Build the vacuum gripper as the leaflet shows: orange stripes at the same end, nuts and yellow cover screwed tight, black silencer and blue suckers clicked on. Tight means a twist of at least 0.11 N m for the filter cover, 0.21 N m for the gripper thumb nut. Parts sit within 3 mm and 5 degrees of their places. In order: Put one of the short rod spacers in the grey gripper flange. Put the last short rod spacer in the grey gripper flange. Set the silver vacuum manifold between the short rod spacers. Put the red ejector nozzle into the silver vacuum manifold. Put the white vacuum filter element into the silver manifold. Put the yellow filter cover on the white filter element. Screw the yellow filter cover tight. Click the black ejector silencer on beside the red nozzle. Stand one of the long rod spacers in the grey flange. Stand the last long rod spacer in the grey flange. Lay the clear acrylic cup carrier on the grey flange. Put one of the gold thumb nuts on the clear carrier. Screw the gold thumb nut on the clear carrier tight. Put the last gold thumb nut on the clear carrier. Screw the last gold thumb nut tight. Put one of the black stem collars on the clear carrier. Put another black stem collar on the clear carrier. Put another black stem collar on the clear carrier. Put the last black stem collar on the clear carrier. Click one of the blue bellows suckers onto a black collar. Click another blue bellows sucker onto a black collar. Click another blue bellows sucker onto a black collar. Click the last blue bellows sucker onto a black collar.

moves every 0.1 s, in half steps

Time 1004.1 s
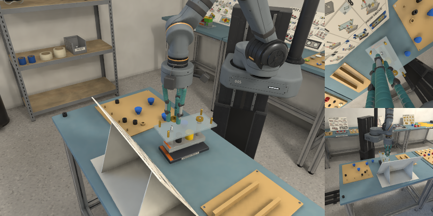C532 R513623433500600499440500580026e553507443

R491524520503486500500
R496520507
R501512501
hold
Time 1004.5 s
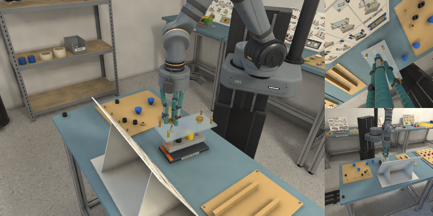C532 R511628436500600500433500575026e549509443

hold
hold
hold
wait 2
R499508499e500508497
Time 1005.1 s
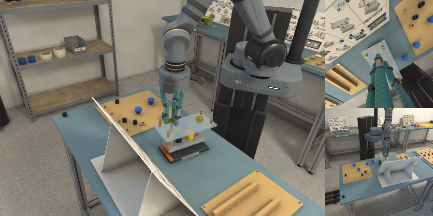C532 R511628436500600500434500575026e549509443

R499514499
R499518499
R499518501
R499518501
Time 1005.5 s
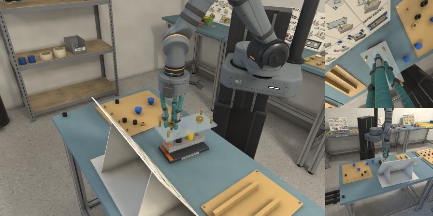C532 R511631436500600501434500575026e547511443

R500516500
R500510500
hold
hold
R500502500499548501500
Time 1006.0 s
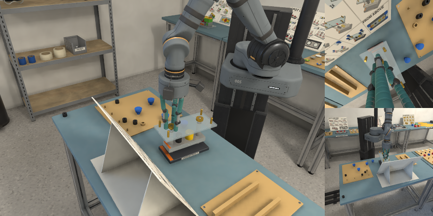C532 R511633436500600500434500575026e546512442

R500502500499598501500
R500502500500616500500
R500502500499618499500
R500502500499620501500
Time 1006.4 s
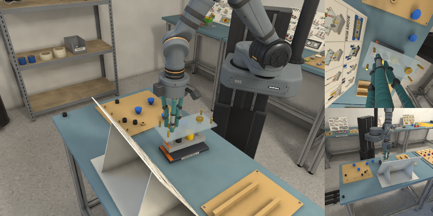C532 R511633436500600500507500600026e547513443

R500502500500620500500
R500502500500618500500
R499502499499618501500
R499502499499618501500
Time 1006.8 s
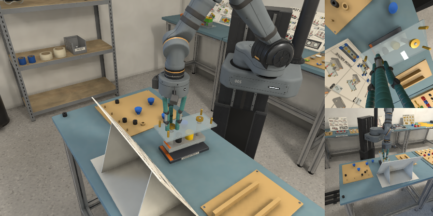C532 R511633436500600500576500565026e548514443

R499502499500618500500
R499502499499618499500
R499502499499618501500
R499502499499618501500
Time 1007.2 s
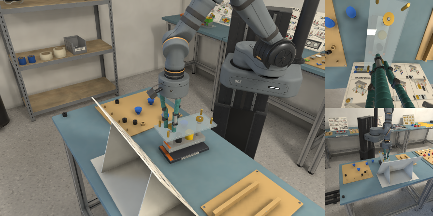C532 R511633436500600500596500471026e549514443

R499502499500618500500
R499502499500618500500
R499502499499610501500
R499502499500568500500
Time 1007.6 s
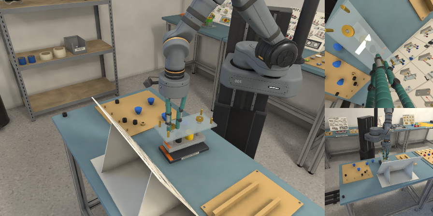C532 R511634436500600500549500413026e549515443

R499502499500524500500
hold
hold
R499502499500496500510
